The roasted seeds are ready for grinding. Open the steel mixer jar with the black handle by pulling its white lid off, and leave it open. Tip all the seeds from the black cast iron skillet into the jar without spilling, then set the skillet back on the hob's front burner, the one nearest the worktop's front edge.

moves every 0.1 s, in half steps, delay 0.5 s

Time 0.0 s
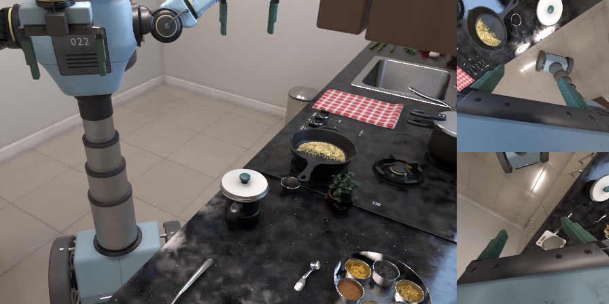C533 R424569424500600500597501523110e355529447 L513563485500600500403500477110e520527557

hold
L502500499
L507504502498496501500
L518510503497488503500
L529516506495480505500
L538524508496474507500
L544534508495468510500
L550544509495464510500
L554554506495460512500
L550566500498456515500e527570509
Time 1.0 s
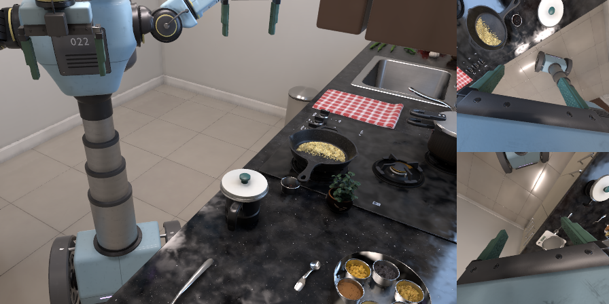C533 R424569424500600500597501523110e355529447 L515564485499600499404499473110e521529558

L543578492501456516500e529578498
L536588481502458516500e528584488
L525594472504460515500e525586478
L512596461506462515500e522584469
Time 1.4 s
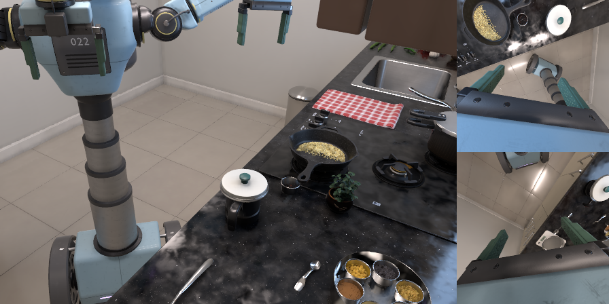C533 R424569424500600500597501523110e355529447 L524571487493600494412491453110e525538562

L498598451510466514500e518580453
L484592438511470509500e515576442
L474586430514472504500e511570430
L467574426513476501500e505548424
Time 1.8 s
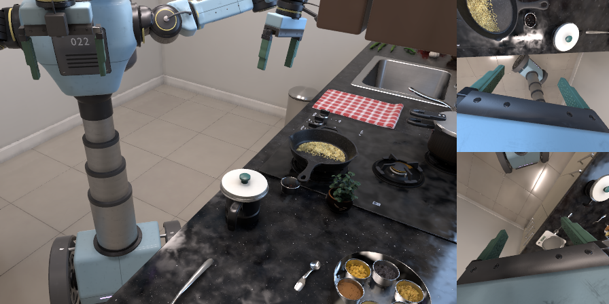C533 R424569424500600500597501523110e355529447 L533587485484598490434482427110e531555561

L462562424511482495500e500530421
L458552425512484490500e495522418
L457540429509486487500e492516419
L460530434506488486500e489506424
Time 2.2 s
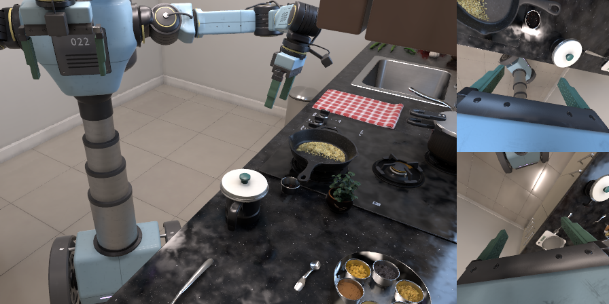C533 R424569424500600500597501523110e355529447 L533608475476597491456481412110e535572551

L465522441506490484500e487500433
L471514448504492484500e487492439
L475508457502494485500e487494454
L482502468501496487500e489490462
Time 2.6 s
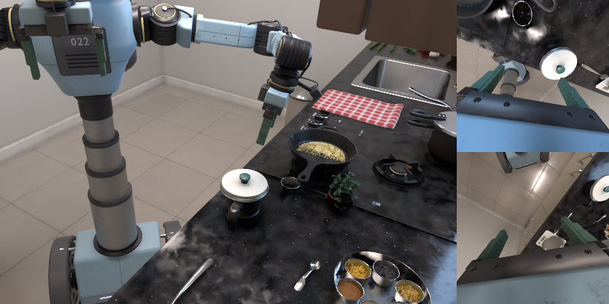C533 R424569424499600500597501523110e355529447 L525622458480598497470491405110e535581534

L487502477499496490500e492490471
L492500486500498494500
L496498493499500496500
hold
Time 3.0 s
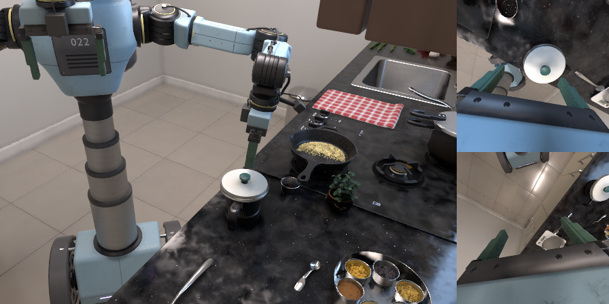C533 R424569424499600500597501523110e355529447 L517627445492600500477498403110e532581519

hold
R503508503503504497500 L499514498500500500460
R507516504509508493500 L498530492500500500460
R514528504516514489500 L497540490500500500460
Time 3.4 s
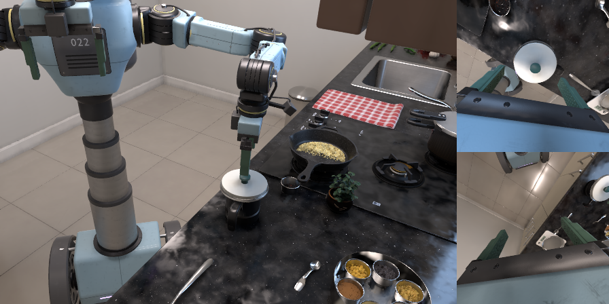C533 R424569424500600500597501523110e355529447 L514627440499600500480500402110e530579513

R519536507521520486500 L497542490500500500460
R520540511522522483500 L498540494500500500465
R520542511524522481500 L499532496
R522542510524522481500 L499526498
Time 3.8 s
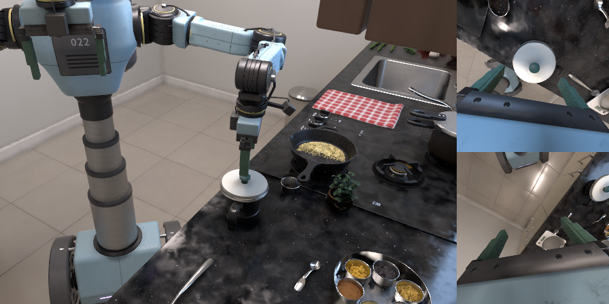C533 R425570424501600501598499521110e355530446 L514629439500600500480500402103e530580512

R522542510524522483500 L500522500500500500460
R522540510524522483500 L500512500500500500460
R521540509524524483500 L500504500500500500467
R523540508524524483500e475538484
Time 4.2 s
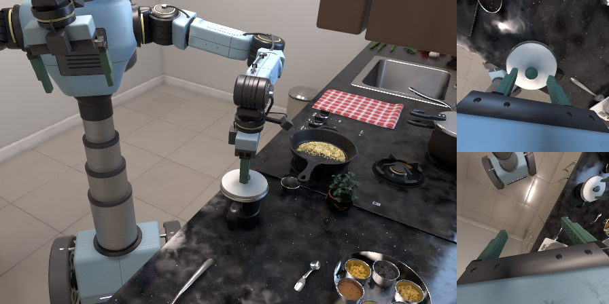C533 R428577425511599513599488508110e353536443 L513636437500600500480500402053e529583511

R523540508524522481500e475540484
R521540509524522481500
R521540507524522483500 L500498500
R521538507524522483500 L500484500
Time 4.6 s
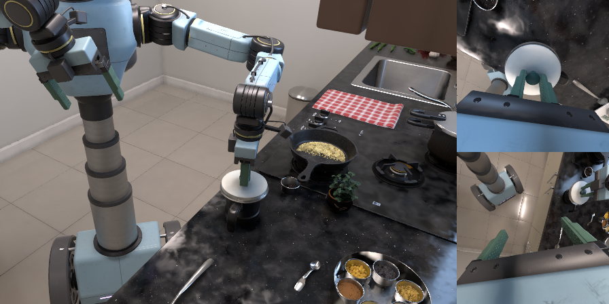C533 R433586428527592527596475489110e348544438 L513641437500600500480500402027e529585511

R523538506524522481500 L499464498
R520538505524524481500 L491444498498496501500
R521538507524524483500 L479438498500492500500
R521538507524522483500 L457448496500484500500
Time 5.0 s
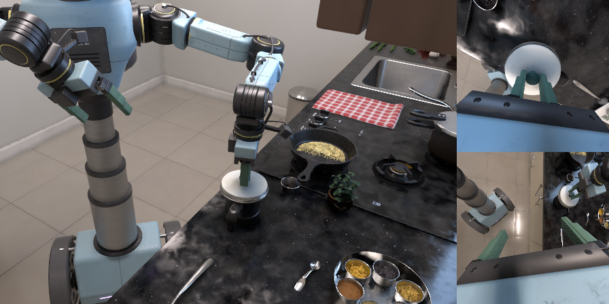C533 R437595430545582536588466467110e343554435 L513641437500600500480500402026e529584511

R520538505524522483500 L436464493500476500500
R520538503524524483500 L423478493500470500500
R520538503524524481500 L419482492500468500500e484494467
R520538505524522481500 L419484492500468500500e481496464
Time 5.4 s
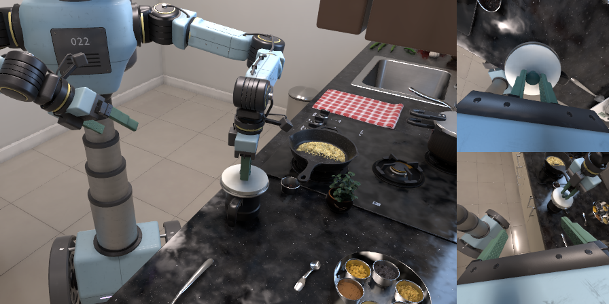C533 R442603431562567541576463447110e338565433 L513635437500600500481500402026e529582510

R520538503522522483500 L423486493500470500500e479498462
R519538501522522483500 L436490493498476501500e484498471
R519538501524524481500 L455492496498482501500
R518540503524524481500 L477494498
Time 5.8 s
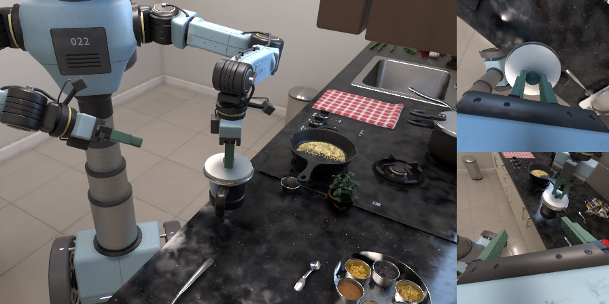C533 R447613432578549539558466426110e333581433 L498626436500600500500500400026e526580504

R520536503524522483500
R519538501524522483500
R519538501524524481500
R517538501522522483500
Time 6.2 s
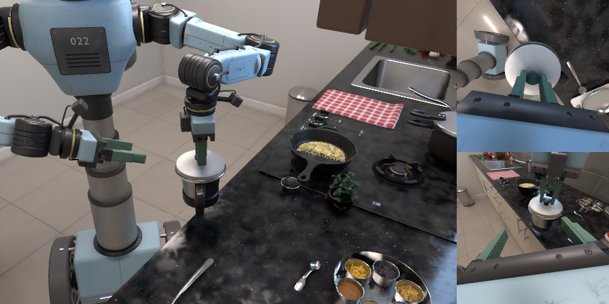C533 R452621433589531532541473413110e331596436 L483624435500600500520500402026e523580497

R515534500520520484500
R510528499517516487500 L500498500
R506520500512512490500
R504508499
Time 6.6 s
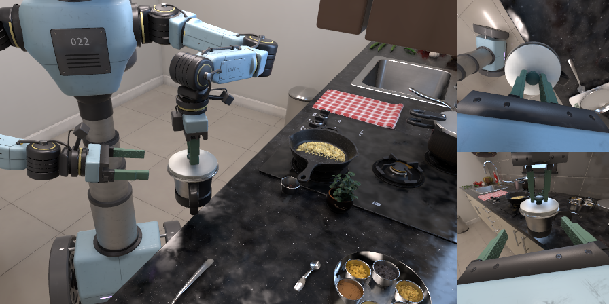C533 R455628433596516522524484404110e331609441 L481623435500600500522500403026e522580497

R502504499502502499500
hold
hold
R515508502
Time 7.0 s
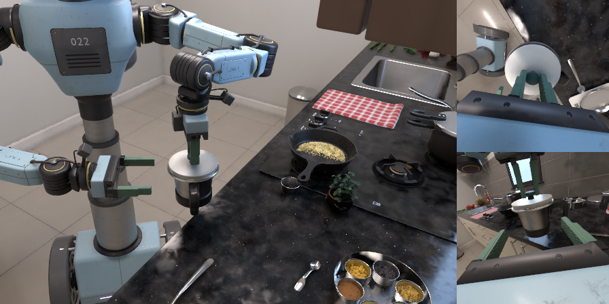C533 R459636433600501508508498400110e334627453 L482623435500600500522500403026e522580497

R534518503
R553528504
R564532505
R570524505
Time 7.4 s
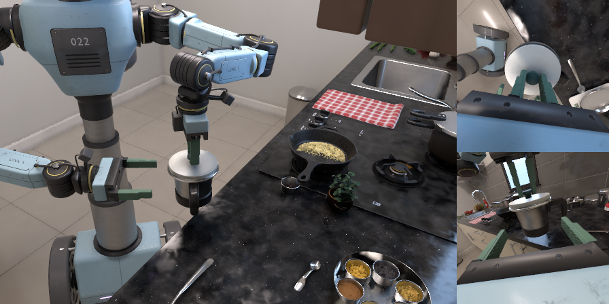C533 R459637433600500506506500400110e334628454 L482623435500600500522500403026e522580497

R570514505
R565506502e569490509
R557502502e562486507
R547500503e550486509
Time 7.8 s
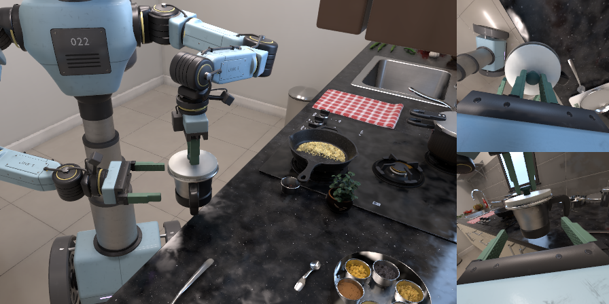C533 R466640433600500506506500400110e342630456 L482623435500600500522500403026e522580497

R536500502
R519500501
hold
hold
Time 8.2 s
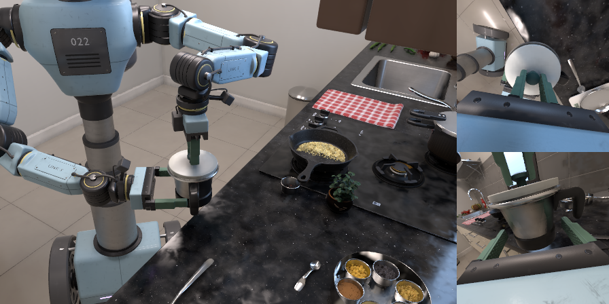C533 R481644434600500506506500400110e358630459 L482623435500600500522500403026e522580497

R498500501500500500460 L500498500500498500500
R500500500500500500460
R500500500500500500460
R500500500500500500460
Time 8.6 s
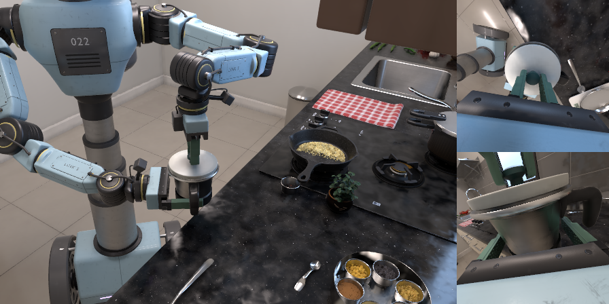C533 R488644435600500506506500400110e367628461 L482623435500600500522500403026e522580497

R500500500500500500490
R500500500500500500490
R500500500500500500490 L498496501
L498488501
